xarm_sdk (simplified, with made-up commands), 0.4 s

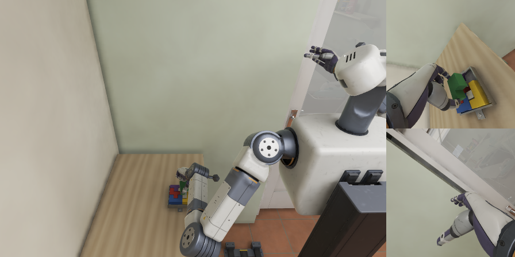R 550 -94 690, 61 79 7, 79 -61 2, 96, tips 15 -12 123, 21 106 124, 4 106 125, -13 107 122, -28 104 102. L 318 471 94, -4 36 -93, -100 -10 0, 40, tips 15 -9 125, 15 -83 126, 6 -45 63, -10 -42 56, -22 -42 51. Camera -461 461 984, 82 -4 -57, -3 -100 2
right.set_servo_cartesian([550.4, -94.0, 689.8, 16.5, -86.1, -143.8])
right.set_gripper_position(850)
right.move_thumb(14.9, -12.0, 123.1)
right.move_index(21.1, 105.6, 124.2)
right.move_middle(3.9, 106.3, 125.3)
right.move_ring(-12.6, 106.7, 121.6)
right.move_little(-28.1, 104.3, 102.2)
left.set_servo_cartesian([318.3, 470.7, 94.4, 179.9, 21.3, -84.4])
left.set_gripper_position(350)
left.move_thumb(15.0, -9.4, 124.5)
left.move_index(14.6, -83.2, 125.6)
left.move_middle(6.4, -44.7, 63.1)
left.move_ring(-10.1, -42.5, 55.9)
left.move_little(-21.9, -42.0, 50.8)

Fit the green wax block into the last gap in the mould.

right.set_servo_cartesian([550.2, -94.3, 690.0, 16.0, -86.1, -143.4])
left.set_servo_cartesian([337.0, 458.8, 90.1, 180.1, 21.0, -90.0])
left.set_gripper_position(213)
left.move_thumb(16.2, -31.9, 121.7)
left.move_index(16.6, -61.2, 122.7)
left.move_middle(6.4, -44.7, 63.0)
left.move_ring(-10.2, -42.7, 55.8)
left.move_little(-21.4, -41.6, 51.0)
